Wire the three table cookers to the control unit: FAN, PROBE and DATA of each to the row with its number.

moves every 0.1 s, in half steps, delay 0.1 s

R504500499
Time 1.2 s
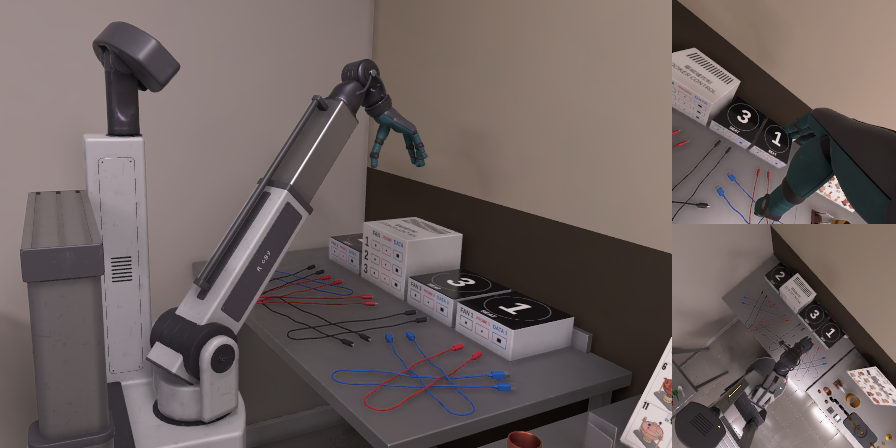C514 R537551634500600500592500539093t515490622i521603619m504605623r487605619l472601598e503520607

Rm500499500
Ri498500500m500485501r500493502l500498501
Ri496500500m500461494r500464501l501481507
Ri495500500m501442477r501442485l504457503
Rm502448466r503439464l509439482
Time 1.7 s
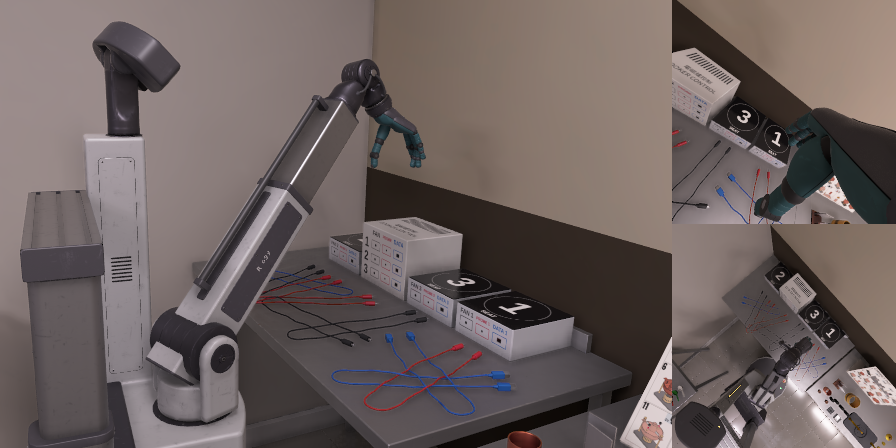C514 R537551634500600500592500540086t515490622i519603619m504578622r487584623l472591603e503520607

Rm502470470r504461461l509451468
Ri499500500m501489483r503483472l507474470
Rm501497493r501495487l503492484
Rl502498494
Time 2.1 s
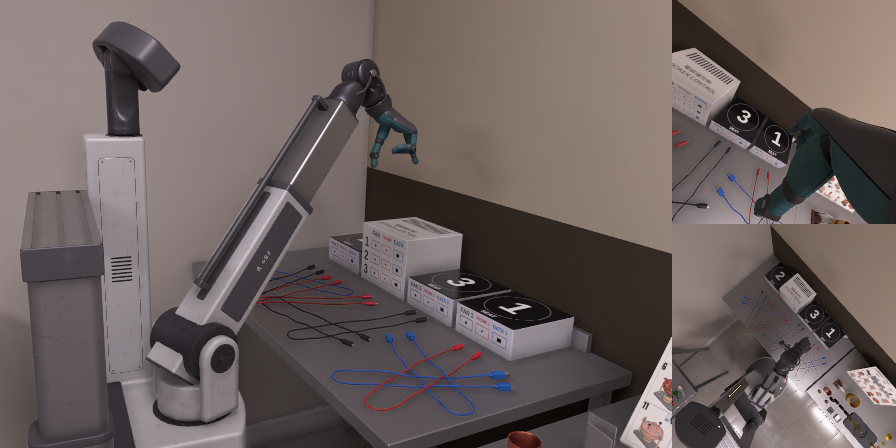C514 R537551634500600500592500539065t515490622i516603619m506537588r491532582l481534575e503520607

B500502500
Rr500500498 B499507500
R502500500l501500499 B498514500
B498521500
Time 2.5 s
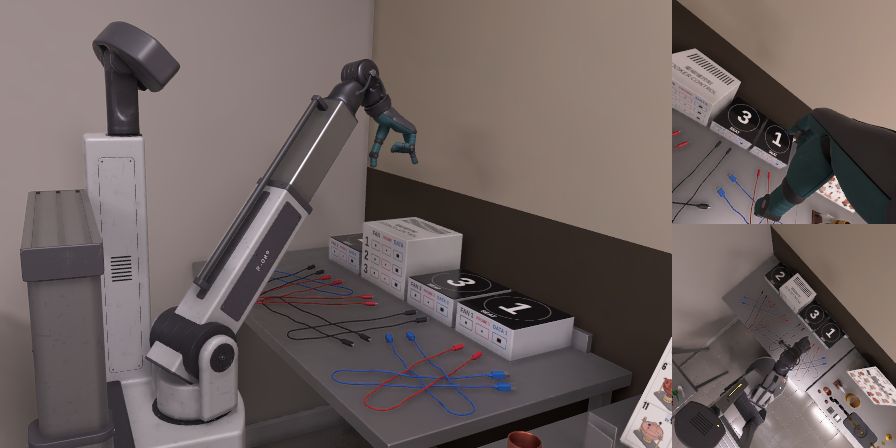C514 R536551635500600500592500540065t515490622i516603619m506536587r491531579l481532572e502520609

B497528500
B496534500
B496540500
B495546500
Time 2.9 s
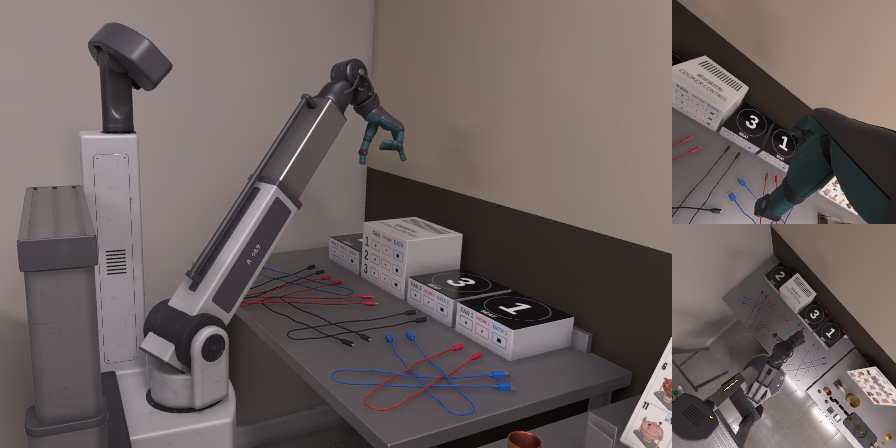C514 R530551647500600500592500540065t515490622i516603619m506536587r491531578l482532571e496520619

B494550501
B494553501
B494557500
B494560500
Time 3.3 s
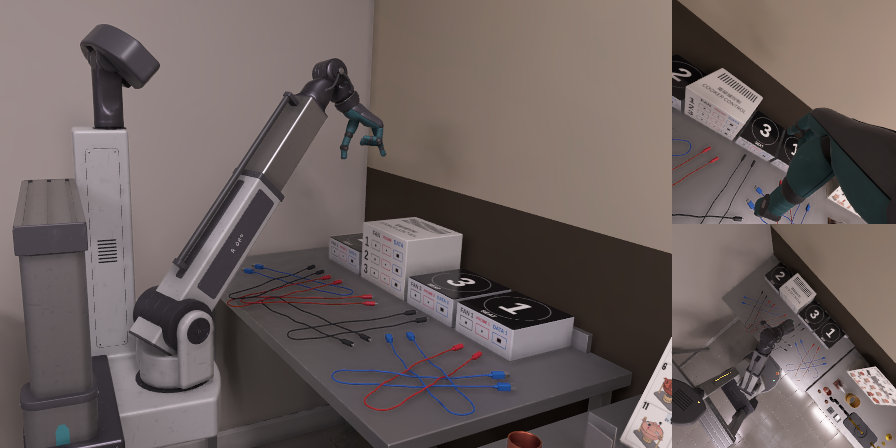C514 R520551664500600500592500540065t515490622i516603619m506536587r491531578l482532571e485520638

B494561500
B493561500
B493562500
B493562501
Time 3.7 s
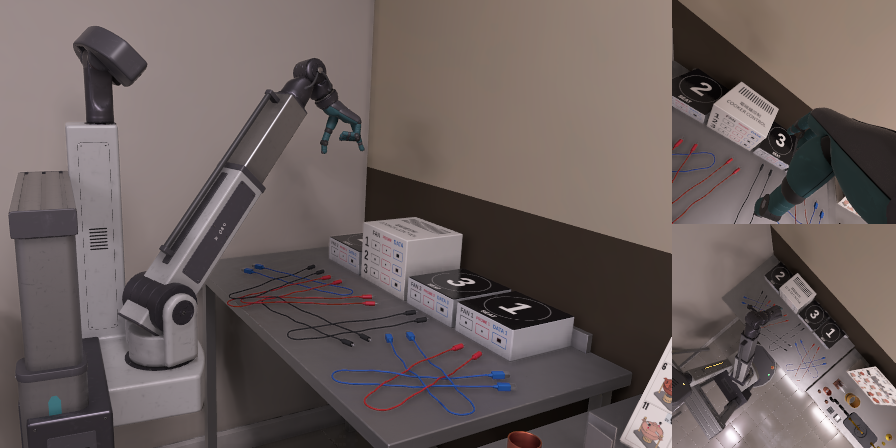C514 R505551691500600500592500540065t515490622i516603619m506536587r491531578l482532571e472520662

B494560501
B494558500
B494554500
B494550500
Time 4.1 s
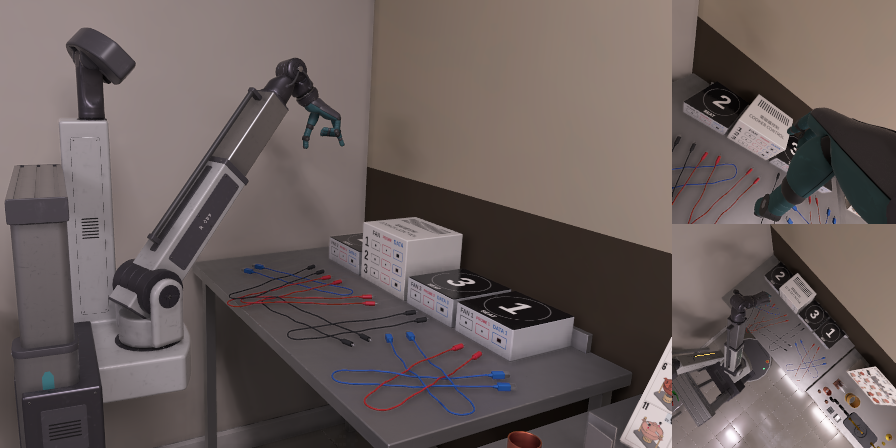C514 R491551715500600500592500540065t515490622i516603619m506536587r491531578l482532571e458520685

B495546500
B496541500
B496535500
B496529500
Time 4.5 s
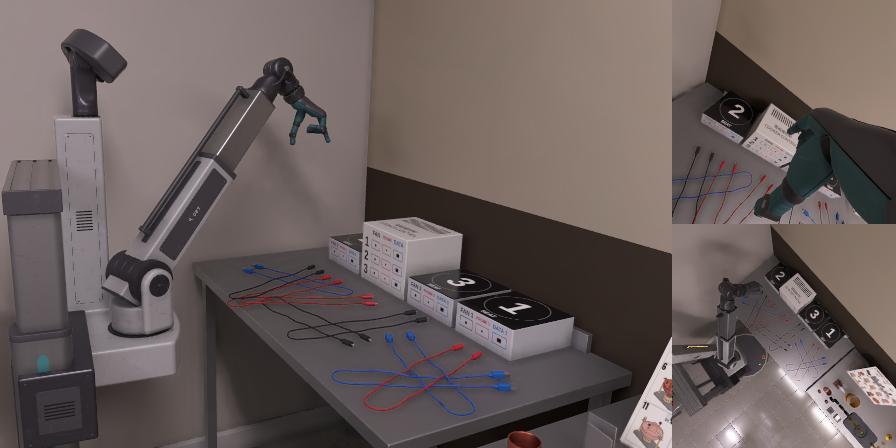C514 R482551732500600500592500540065t515490622i516603619m506536587r491531578l482532571e448520703

B497522500
B499516500
B500509500
hold
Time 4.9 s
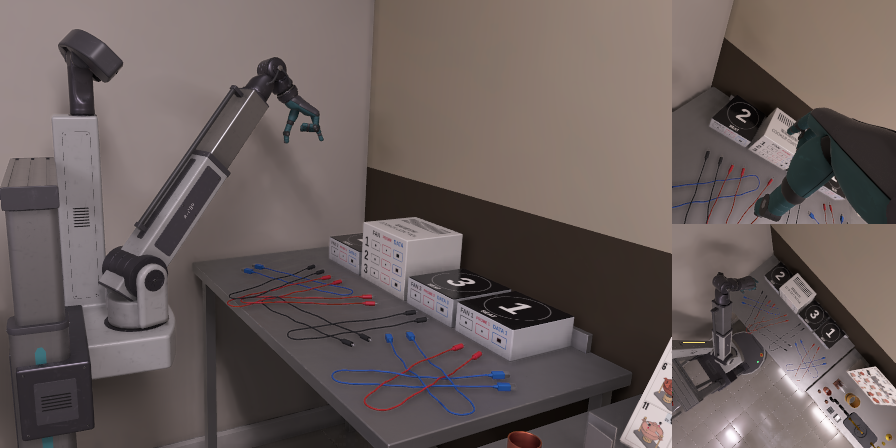C514 R477551740500600500592500540065t515490622i516603619m506536587r491531578l482532571e443520712

hold
hold
hold
R506508501500504500500t500502500i500499500
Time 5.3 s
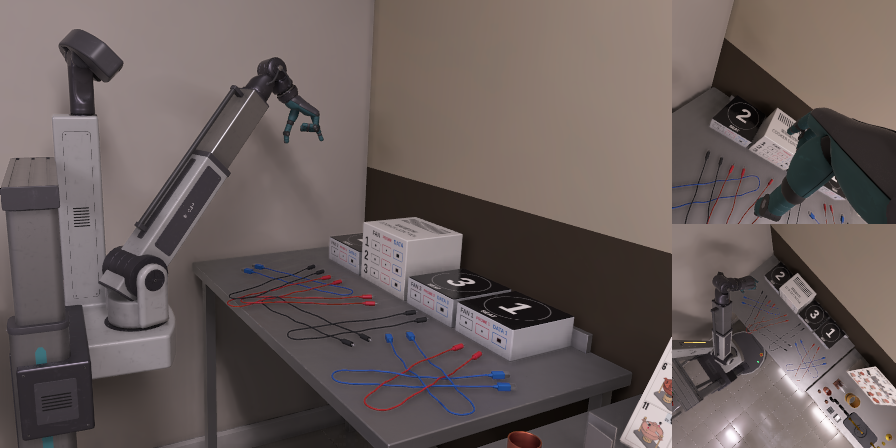C514 R477551740500600500592500540065t515490622i516603619m506536587r491531578l482532571e443520713

R512516497502508502500t500505500i500496501
R522530497505514503500t500508500i500493502
R530546498507522503500t500510500i500491503
R536560498507528503500t500510499i499490501
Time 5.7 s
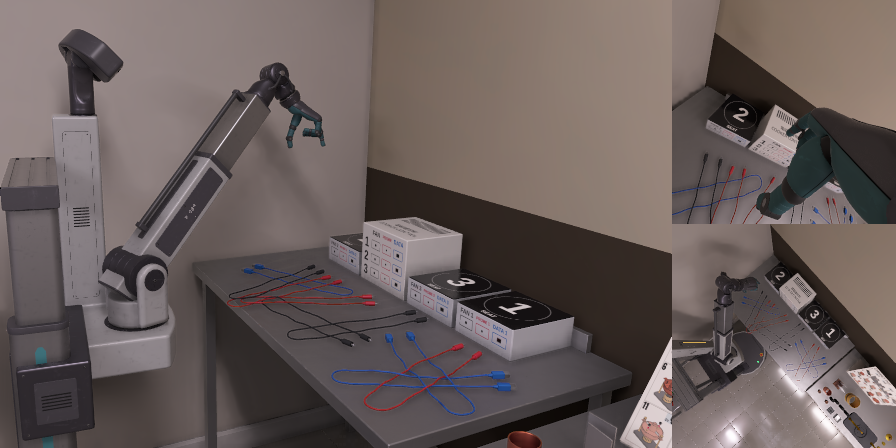C514 R480556740499600502595500532056t515496622i516598620m506536587r491531578l482532571e444523713

R538566498509532502500t500511494i499489495
R540570494509534502500t500511488i500489489
R538572486511534502500t500509487i501490485
R535570480510532500500t501509489i502490488
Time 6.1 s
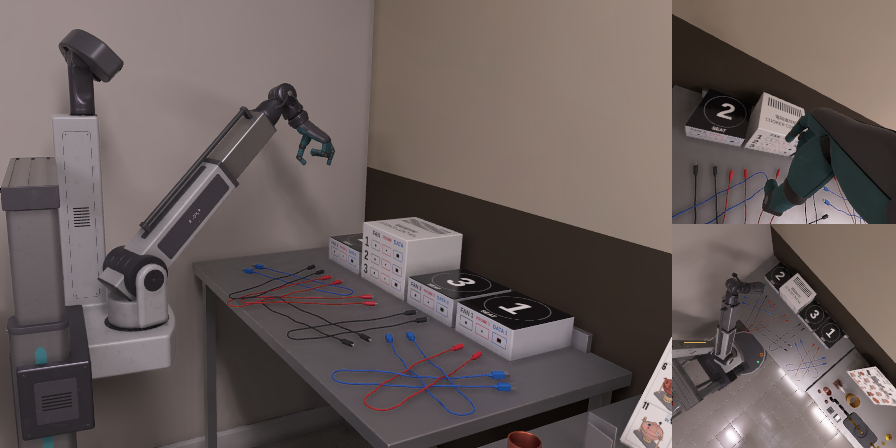C514 R488571739498600509600501508034t515511614i515584614m506536587r491531578l482532571e448536715

R534570476510532498500t501509493i501490494
R531570475510534498500t501510495i501490498
R531570473508534500500t501510498i500495500
R533570473508534500500t501504499i501495500
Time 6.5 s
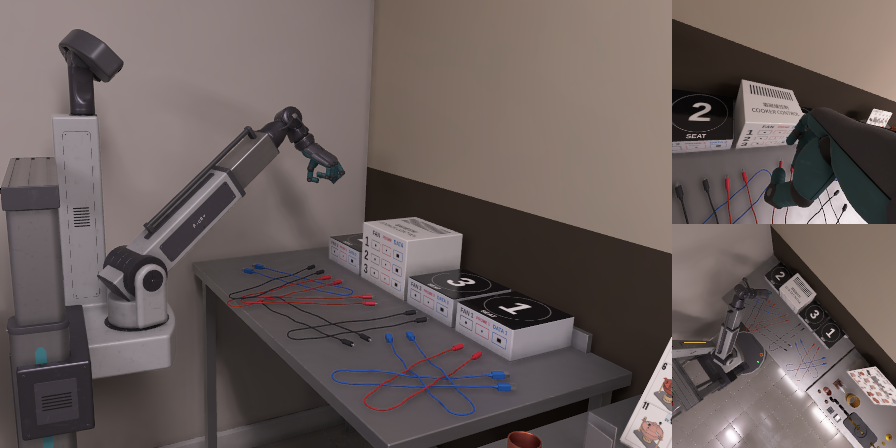C514 R495587735502598517598501482017t517522605i517572606m507536587r491531578l482532571e452551714

R533570473510534498500t501504500
R531570473510534498500t500501500i500497500
R531570471508534498500t500502500
R531570473507532496500t500499499i500497499
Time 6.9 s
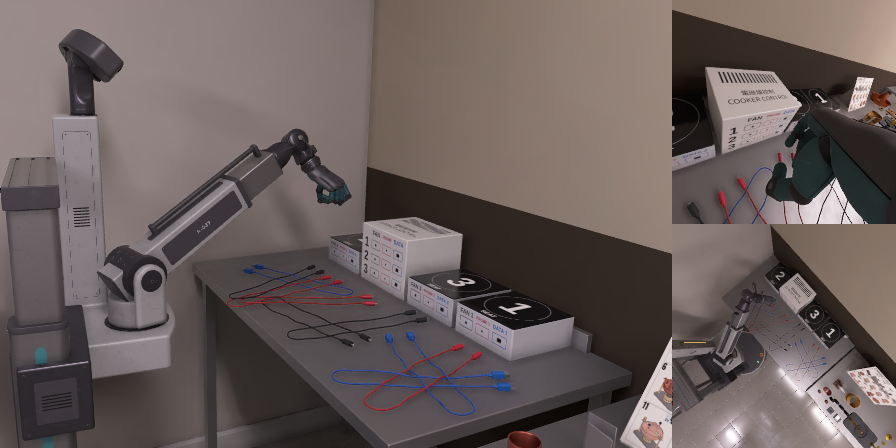C514 R502603729508597523590502457010t517527604i517568606m507536587r491531578l482532571e455565712

R531570473507532494500t500504498i501493497m500499497r500499497l501500497
R531570473507534494500t500500499i500500499m499500500r500500499l501500500
R531568473507534494500t500501501i500502501m500500501
R531570473507534494500t500499501r500500501
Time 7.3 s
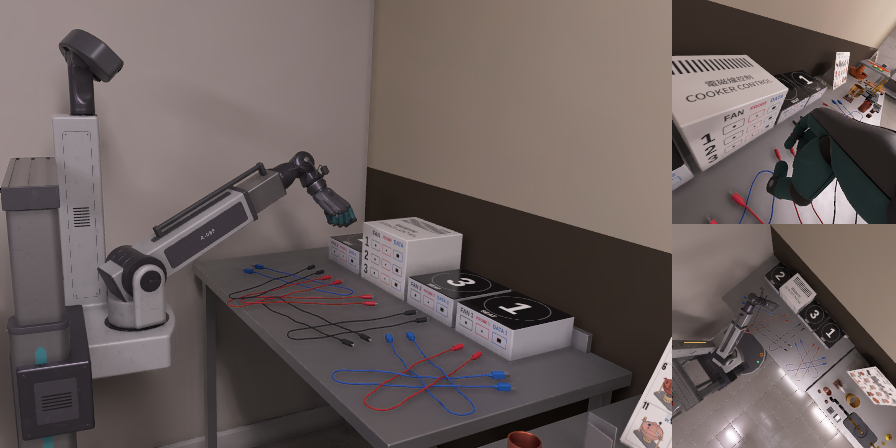C514 R509618723518595526577502436007t517528603i518565604m506536586r491531577l482532570e459579711

R529570473509534494500
R527568472507534494500
R524570468507534494500l500501500
R518570468507534492500
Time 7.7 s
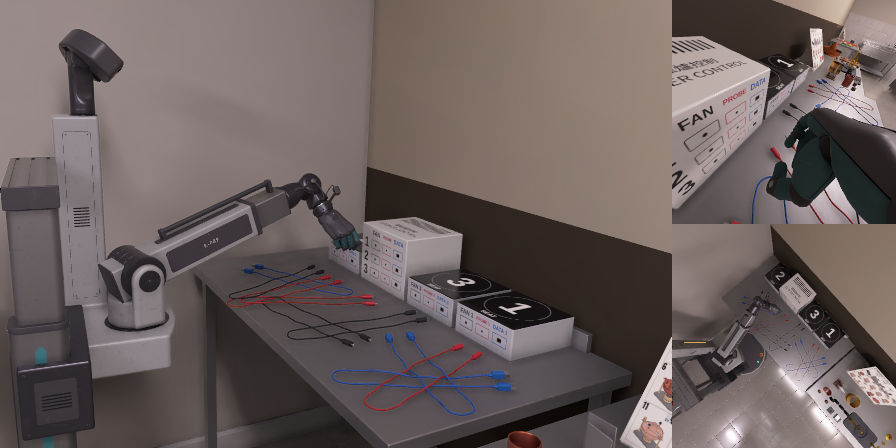C514 R515634717529592525558504419009t517528604i518567606m507536587r491531578l482532571e463593711

R513570465505534493500
R509570463503532493500
R507568464505532493500
R508564472503526493500
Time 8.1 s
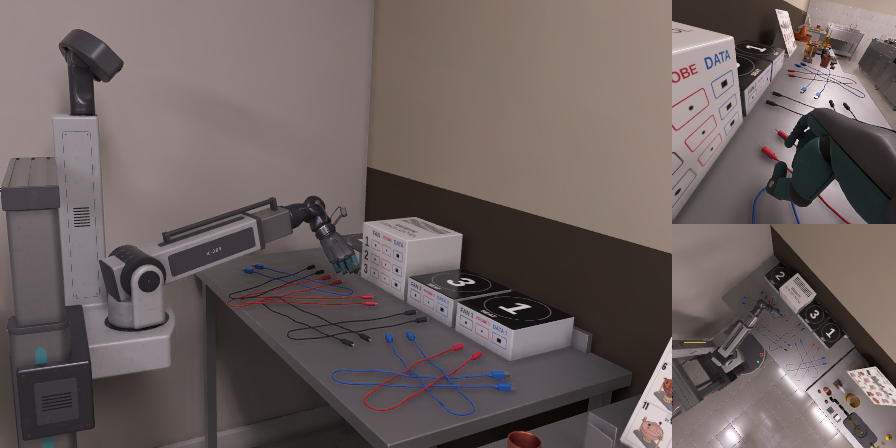C514 R518649710540589520536505407009t517528604i518567606m507536587r491531578l481533570e466608709

R512556481501516496500
R510542492502508500500
R508526498
R506512499
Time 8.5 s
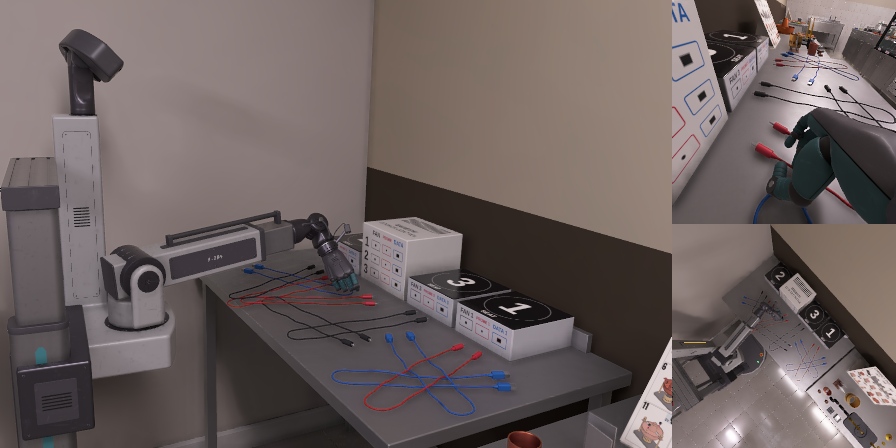C514 R520660706545588517525506403009t517528604i518567606m507536587r491531578l481533570e468618709

R504504499
R502500500
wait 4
R504500499
hold
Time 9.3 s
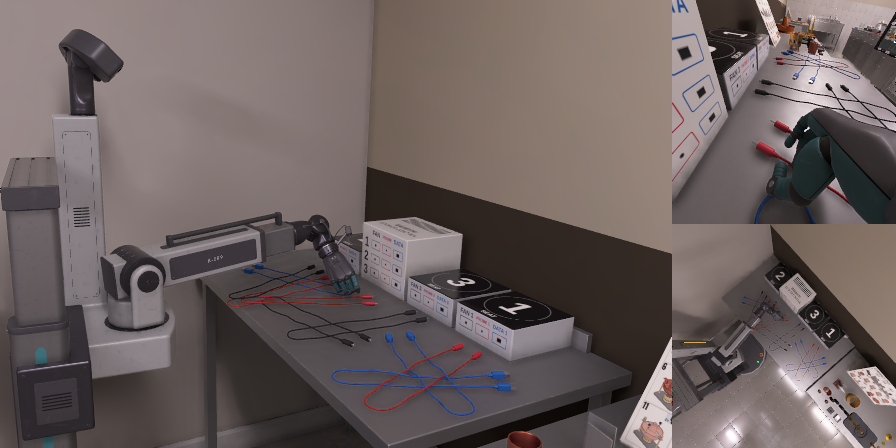C514 R521661706545588517526506403009t517528604i518567606m507536587r491531578l481533570e469619709

hold
hold
R508504498
R514508497
R522512497
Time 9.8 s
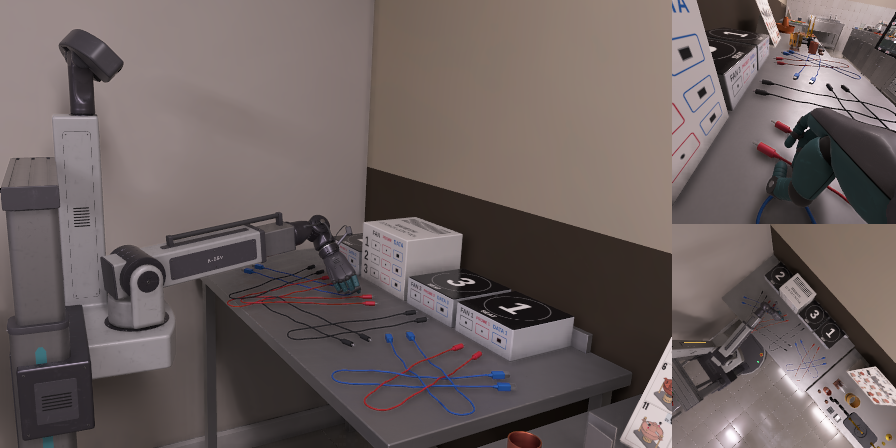C514 R521661706545588517526506403009t517528604i518567606m507536587r491531578l481533570e469620709

R528518498498498498500
R524522497
R514522499
R508518498
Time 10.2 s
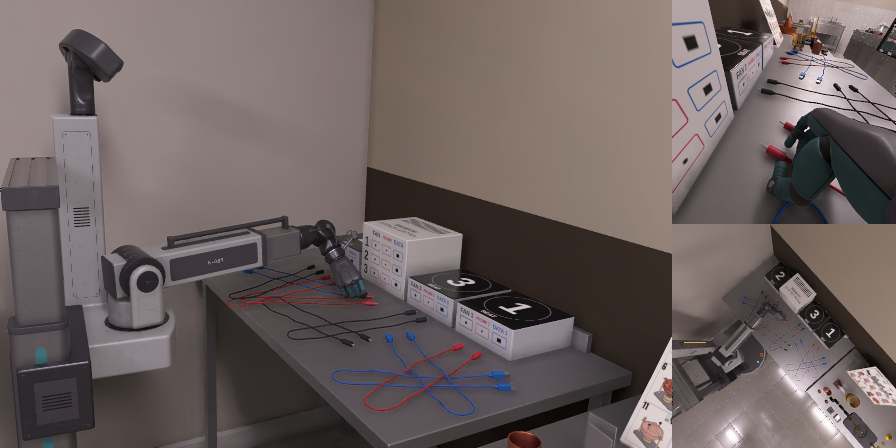C514 R526665706545588516526504404009t517528604i518567606m507536587r491531578l481533570e473623709

R506514499
R504512499
R504510501i499502501
hold
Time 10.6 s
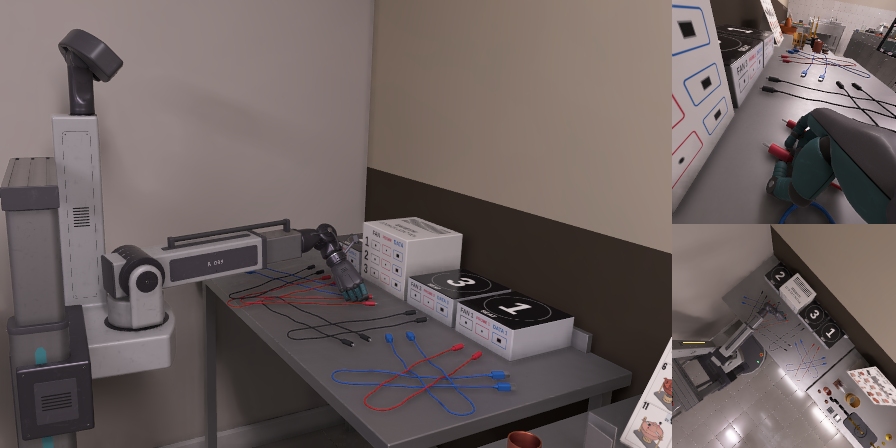C514 R527667706546588516526504404008t517528604i519565604m507536587r491531578l481533570e474625709

Ri498503503
R502508502502500502500i498504503
R502506502i498504504
Rt500502500i499502503
Rt500505500i500498501
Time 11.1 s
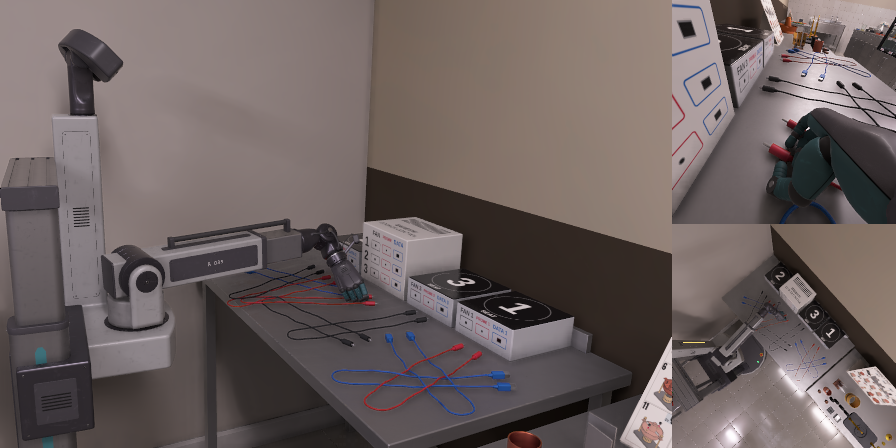C514 R527667706545588516526505404008t517528604i518566603m507536587r491531578l481533570e475625709

Ri500497501
Rt500504500i500497501
Ri500497501
Rt500502500i500497501
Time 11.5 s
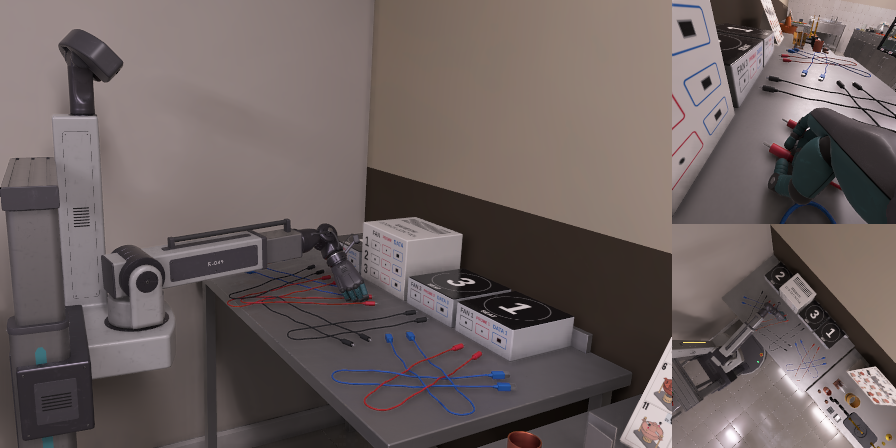C514 R527667706545588517526505404002t517532604i518563603m507536587r491531578l481533570e475625709

Rt500502500i500497500
Rt500499500i500501501
Rt501505497i501495498m500499498r500500498l501499499
Rt501511494i502490494m500498496r500499496l501499496
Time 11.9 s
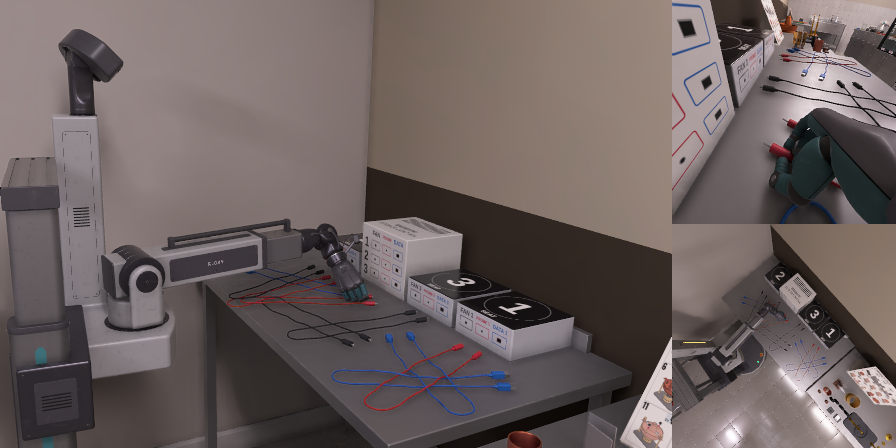C514 R527667706545588517526505404000t518534604i519560603m507536587r491531578l481533570e475625709

R502502500t502517491i503485491m500498496r500499496l502499496
R502496500m500498496r500499496l502500496
R502488500t501514493i503487493m500498496r500499496l502500496
R502476500t501509496i502492496m500498496r500499496l501500496
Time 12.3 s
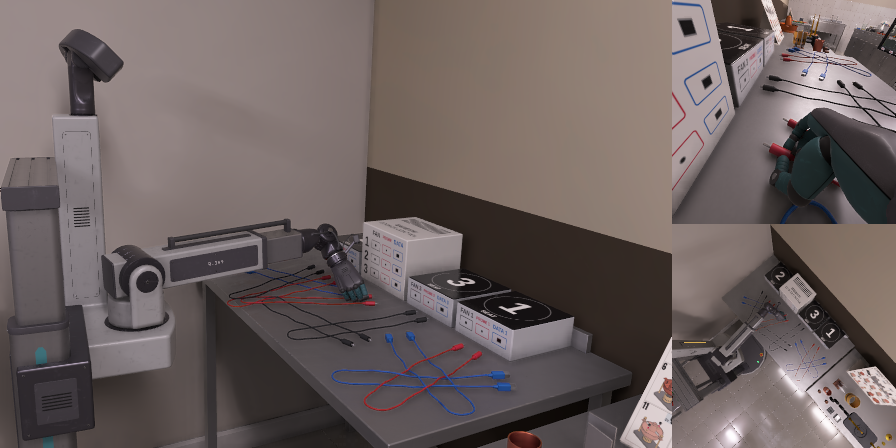C514 R527667706545588517526505404000t518535603i519558602m507534583r492530575l482531567e475625709

R502468500t500506497i501494497m500499496r500499496l501499496
R502472498m500499496r500499496l501499496
R502484498i501493496m500499496r500499496l500500496
R502492500m500499496r500499496l500500497
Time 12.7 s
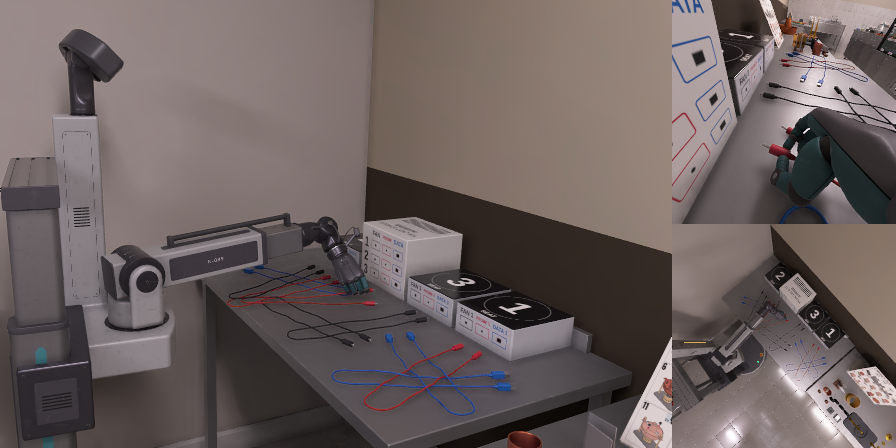C514 R527661706545588517526505404000t518536604i519559604m507532578r492529570l484531561e475620709

Rm500499496r500499496
hold
Rm500500497r500500497l500500499
hold
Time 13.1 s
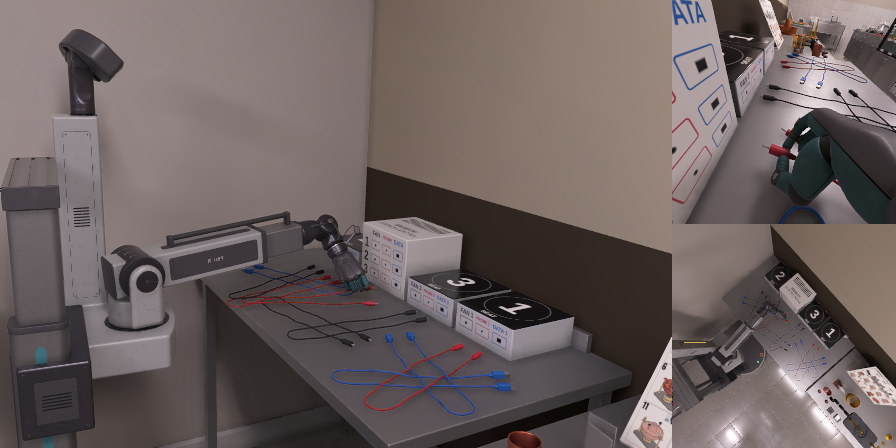C514 R528660706545588517526505404000t517536604i520559604m507531573r492528566l483531557e475619709

R501496504500498500500
R502492510500494500500t501506497m500501498r500501498
R504488520500488502500
R506484527499484504500
R506490538499480504500
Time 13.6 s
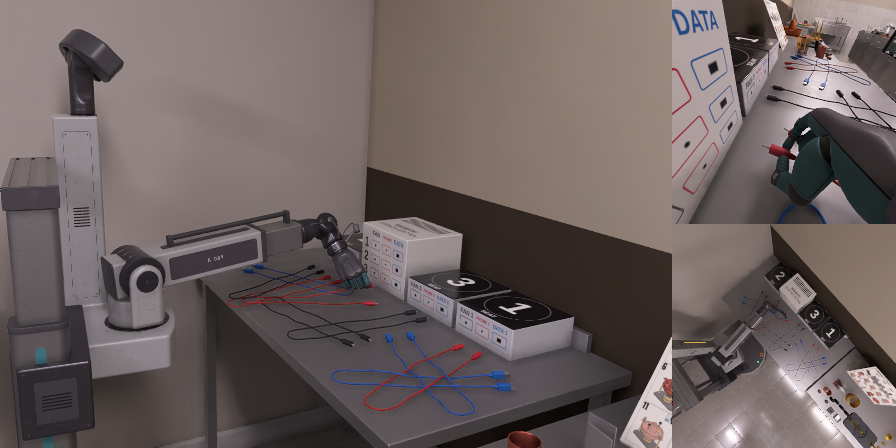C514 R528659708544588519531505405000t517536604i520559604m507532570r492529564l483531556e475617710

R507500541500478502500
R514506536500484502500
R520506526500492502500
R520504516500496500500
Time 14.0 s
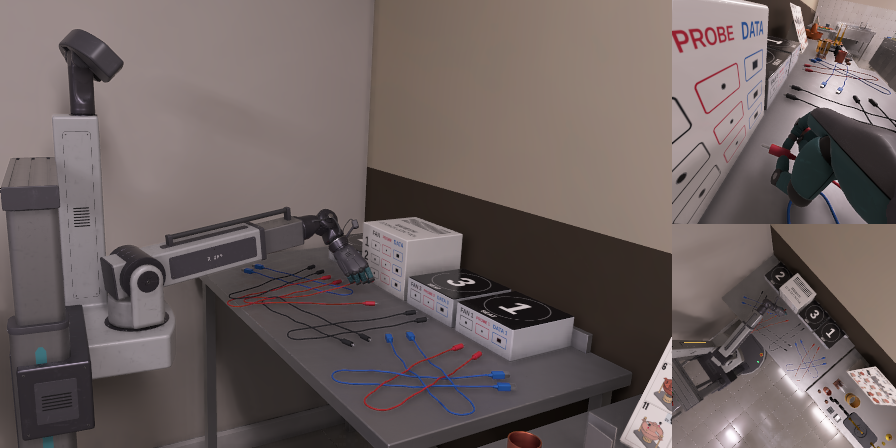C514 R529658717538589524544505410000t517536604i520559604m507532570r492529564l483531556e475616714

R516504509
hold
R504500499
hold
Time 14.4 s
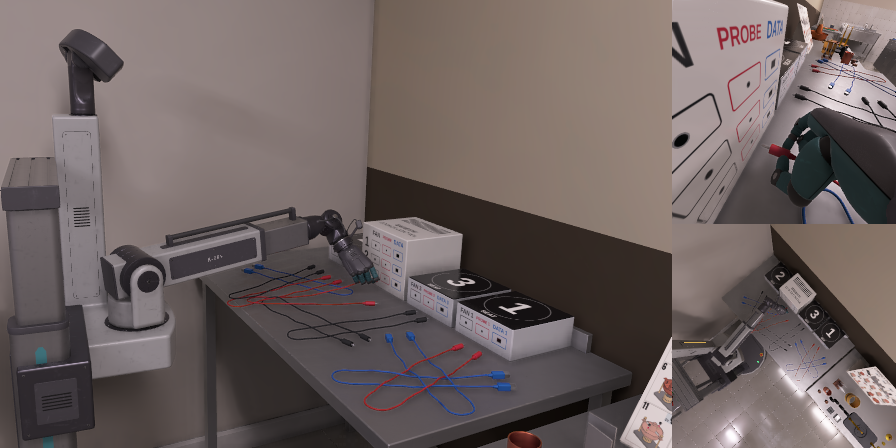C514 R532659720538589525545505411000t517536604i520559604m507532570r492529564l483531556e478617716

hold
R506500501502500500500
R511502504
R511502506502500498500
R511500506
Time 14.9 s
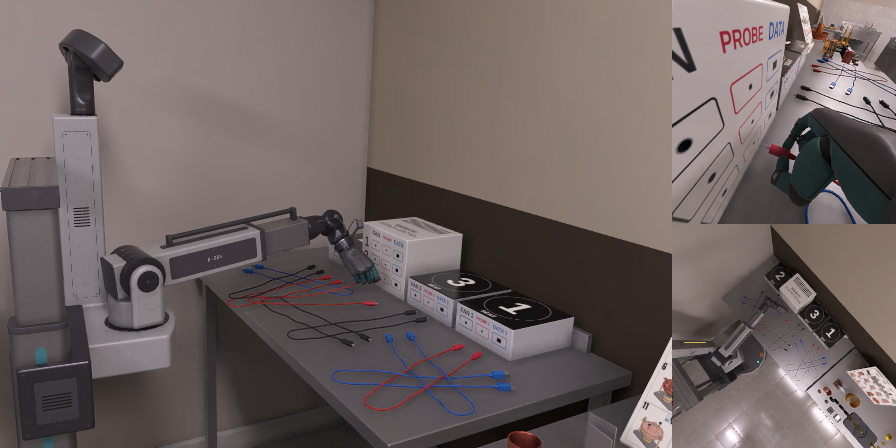C514 R533659720538589525545506411000t517536604i520559604m507532570r492529564l483531556e479617716

R509500504
R509500502t502506497r500500498
R509500502
R509500502
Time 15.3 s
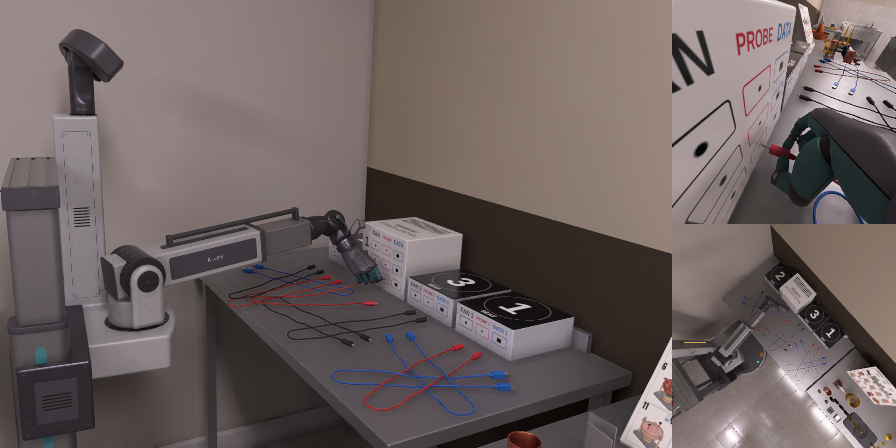C514 R535659722539588526545506411000t518536604i520559604m507532570r492529564l483531556e481617717

R507500503
R507500503
hold
Rt502508496i501491495
